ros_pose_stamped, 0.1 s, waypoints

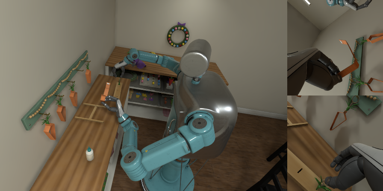R 555 -425 123, 1 4 -100, 99 15 2, 27, tips 15 26 125, 21 67 126, 4 67 125. L 562 -9 195, 99 -5 11, 11 72 -69, 0, tips 16 -41 122, 20 -50 124, 5 -53 123. Base. Camera 360 673 825, -3 -79 -62, -99 -8 14
right_pose: {position: {x: 0.5550, y: -0.4252, z: 0.1231}, orientation: {x: -0.653, y: -0.757, z: -0.019, w: 0.008}}
right_gripper: {position: 0.0265}
right_thumb: {thumb_x: 0.0152, thumb_y: 0.0258, thumb_z: 0.1247}
right_index: {index_x: 0.0212, index_y: 0.0674, index_z: 0.1256}
right_middle: {middle_x: 0.0038, middle_y: 0.0673, middle_z: 0.1252}
left_pose: {position: {x: 0.5620, y: -0.0091, z: 0.1954}, orientation: {x: -0.234, y: 0.625, z: -0.294, w: 0.684}}
left_gripper: {position: 0.0000}
left_thumb: {thumb_x: 0.0156, thumb_y: -0.0414, thumb_z: 0.1223}
left_index: {index_x: 0.0204, index_y: -0.0503, index_z: 0.1237}
left_middle: {middle_x: 0.0048, middle_y: -0.0529, middle_z: 0.1233}
base: {forward: 0.0000, left: 0.0000, turn_left: 0.000}

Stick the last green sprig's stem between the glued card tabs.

right_pose: {position: {x: 0.5475, y: -0.4415, z: 0.1071}, orientation: {x: -0.678, y: -0.735, z: -0.004, w: 0.000}}
right_gripper: {position: 0.0267}
right_thumb: {thumb_x: 0.0153, thumb_y: 0.0255, thumb_z: 0.1248}
right_index: {index_x: 0.0212, index_y: 0.0677, index_z: 0.1257}
right_middle: {middle_x: 0.0038, middle_y: 0.0684, middle_z: 0.1252}
left_pose: {position: {x: 0.5672, y: -0.0315, z: 0.1816}, orientation: {x: -0.224, y: 0.631, z: -0.253, w: 0.698}}
left_gripper: {position: 0.0003}
left_thumb: {thumb_x: 0.0266, thumb_y: -0.0737, thumb_z: 0.1027}
left_index: {index_x: 0.0194, index_y: -0.0288, index_z: 0.1114}
left_middle: {middle_x: 0.0049, middle_y: -0.0454, middle_z: 0.1192}
base: {forward: 0.0000, left: -0.0002, turn_left: 0.000}
